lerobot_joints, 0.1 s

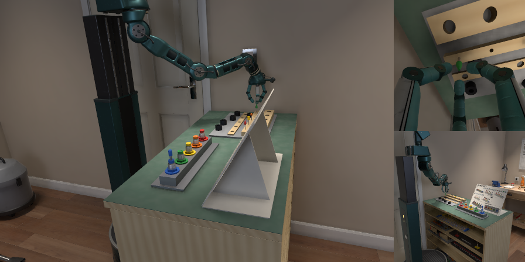R joints -35 46 59 9 -67 167, 561 362 960, 0 0 -100, -67 -74 0, 28, tips 0 -22 152, 19 11 152, -20 11 152. Torso joints 730. Base. Camera 905 -1141 1332, -41 85 -33, 91 42 -7
{"j1.pos": -35.5, "j2.pos": 46.5, "j3.pos": 59.0, "j4.pos": 8.9, "j5.pos": -66.6, "j6.pos": 166.7, "grip.pos": 19, "thumb_x.pos": 0.0, "thumb_y.pos": -22.1, "thumb_z.pos": 151.8, "index_x.pos": 19.2, "index_y.pos": 11.1, "index_z.pos": 152.2, "middle_x.pos": -19.6, "middle_y.pos": 11.3, "middle_z.pos": 152.4, "t1.pos": 730.1, "forward.pos": 0.0, "left.pos": 0.0, "turn_left.pos": 0.0}

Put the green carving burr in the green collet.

{"j1.pos": -35.5, "j2.pos": 45.7, "j3.pos": 55.7, "j4.pos": 9.2, "j5.pos": -62.5, "j6.pos": 166.0, "grip.pos": 15, "thumb_x.pos": 0.0, "thumb_y.pos": -19.2, "thumb_z.pos": 152.3, "index_x.pos": 15.6, "index_y.pos": 9.3, "index_z.pos": 152.2, "middle_x.pos": -15.7, "middle_y.pos": 9.3, "middle_z.pos": 152.4, "t1.pos": 730.2, "forward.pos": -0.1, "left.pos": 0.0, "turn_left.pos": 0.0}
